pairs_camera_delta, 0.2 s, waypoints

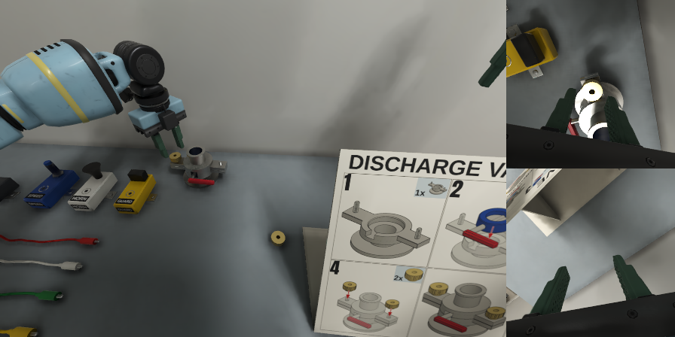R 388 -127 286, 0 73 69, -87 -34 36, 60. L -217 -55 527, 2 72 69, 60 -56 57, 40. Base. Camera 420, 0 -73 -69

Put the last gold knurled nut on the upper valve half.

R: position x=+0 y=+0 z=+0 rotation rx=-0.1 ry=+0.0 rz=+0.0 | L: position x=+17 y=-7 z=-25 rotation rx=-0.5 ry=-0.9 rz=-0.9
